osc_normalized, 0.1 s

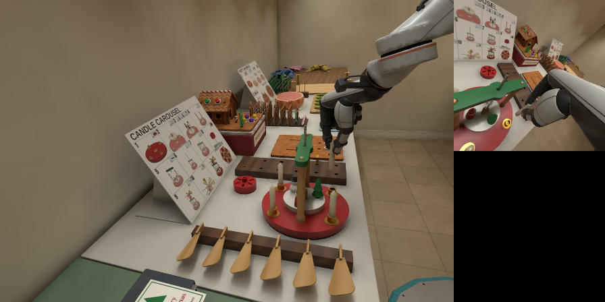R 503 -163 178, 3 -8 -100, 24 -97 9, 0, tips 21 51 177, 22 81 179, 9 64 90, -15 60 80, -31 59 72. Base. Camera 767 499 485, 3 -91 -41, -100 1 -10

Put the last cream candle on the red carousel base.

[-0.006, 0.019, -0.067, -0.006, 0.004, -0.029, 1.00, 0.000, 0.000, 0.000, 0.000, 0.000, 0.000, 0.000, 0.000, 0.000, 0.000, 0.000, 0.000, 0.000, 0.000, 0.000, 0.000, 0.000, 0.000]
